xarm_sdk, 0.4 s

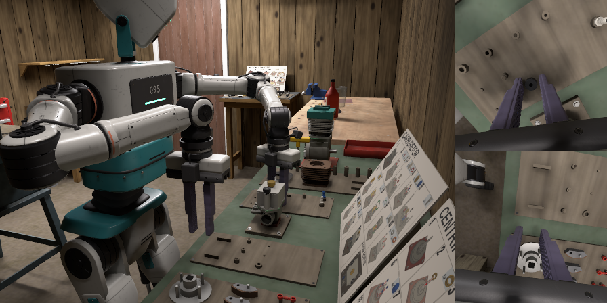R 385 -215 96, 0 0 -100, 100 3 0, 29. L 456 155 16, 0 0 -100, 93 -36 0, 27. Base. Camera 732 -863 480, -38 88 -28, 92 39 -3
right.set_servo_cartesian([385.1, -215.1, 95.6, 179.8, 0.0, 91.6])
right.set_gripper_position(191)
left.set_servo_cartesian([456.3, 155.0, 16.5, -180.0, 0.1, 69.0])
left.set_gripper_position(181)
base.move(0.0, 0.0, 0.0)

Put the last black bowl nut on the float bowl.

left.set_servo_cartesian([456.4, 155.2, 16.6, -180.0, 0.2, 68.9])
left.set_gripper_position(75)
